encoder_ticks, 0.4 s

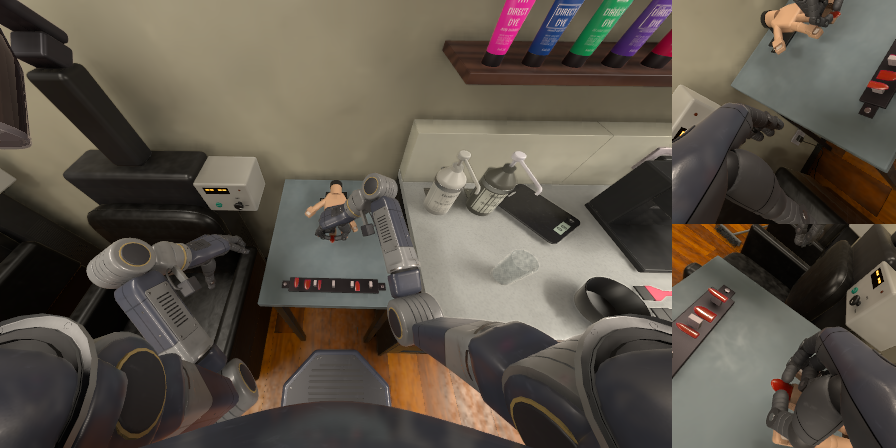R joints -18 32 6 73 34 -96 -68, 476 13 62, -5 2 -100, 4 100 2, 3, tips 19 33 106, 18 59 108, 6 44 66, -10 42 59, -21 40 53. L joints 22 5 16 121 34 -107 -53, 360 286 113, 0 0 -100, -87 50 0, 96, tips 15 12 123, 21 -106 124, 4 -106 125, -12 -107 122, -28 -104 102. Torso joints 672. Base. Head 0 54. Camera 105 1 663, 58 0 -81, 0 -100 0
1843,2416,2119,2882,2438,960,1278,3,19,33,106,18,59,108,6,44,66,-10,42,59,-21,40,53,2300,2102,2233,3423,2439,832,1446,96,15,12,123,21,-106,124,4,-106,125,-12,-107,122,-28,-104,102,672,0,0,2048,2048,2666

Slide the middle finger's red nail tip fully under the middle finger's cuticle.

1843,2416,2119,2881,2438,961,1277,6,19,31,106,18,61,108,6,44,66,-10,41,59,-21,41,53,2300,2103,2233,3423,2439,832,1447,96,15,12,123,21,-106,124,4,-106,125,-12,-107,122,-28,-104,102,672,0,0,2048,2048,2666
